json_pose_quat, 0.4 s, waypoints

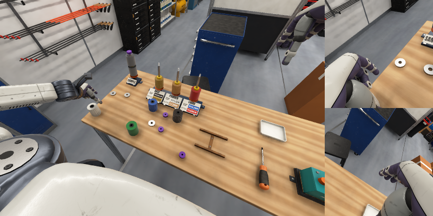R 610 -134 455, 0 0 -100, 100 0 0, 96, tips 15 -12 123, 21 106 124, 4 106 125, -13 107 122, -28 104 102. L 418 571 129, 34 -21 -92, -52 -85 0, 49, tips 15 -3 125, 15 -90 126, 7 -44 74, -10 -40 66, -22 -39 59. Base. Head 25 51. Camera 119 33 645, 57 27 -78, 43 -90 0
{"right": {"position": [0.610, -0.134, 0.455], "rotation": [0.000, -0.707, -0.707, 0.000], "gripper": 0.096, "thumb": [0.015, -0.012, 0.123], "index": [0.021, 0.106, 0.124], "middle": [0.004, 0.106, 0.125], "ring": [-0.013, 0.107, 0.122], "little": [-0.028, 0.104, 0.102]}, "left": {"position": [0.418, 0.571, 0.129], "rotation": [0.055, 0.943, -0.264, 0.195], "gripper": 0.049, "thumb": [0.015, -0.003, 0.125], "index": [0.015, -0.090, 0.126], "middle": [0.007, -0.044, 0.074], "ring": [-0.010, -0.040, 0.066], "little": [-0.022, -0.039, 0.059]}, "base": [0.000, 0.000, 0.000], "head": [0.441, 0.888]}

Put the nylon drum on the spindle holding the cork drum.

{"left": {"position": [0.354, 0.623, 0.108], "rotation": [0.053, 0.945, -0.252, 0.202], "index": [0.015, -0.091, 0.125], "little": [-0.021, -0.039, 0.059]}}
